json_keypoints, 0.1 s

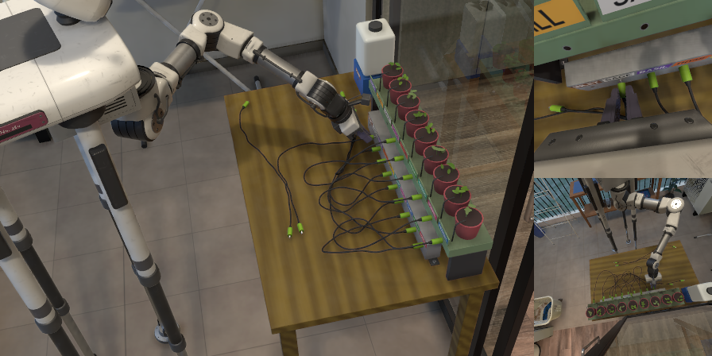R 844 -87 39, 54 -19 -82, -32 -95 0, 12. Base. Camera 37 -1233 1335, 27 64 -72, 88 -47 -10
{"arm": {"points": [780.1, -64.8, 137.9, 849.5, -72.2, 39.0, 839.3, -102.0, 39.1]}, "base": [0.0, 0.0, 0.000]}

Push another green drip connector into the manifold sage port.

{"arm": {"points": [788.6, -65.8, 137.3, 856.6, -79.5, 38.9, 850.1, -98.4, 39.1]}, "base": [0.1, 0.0, 0.000]}
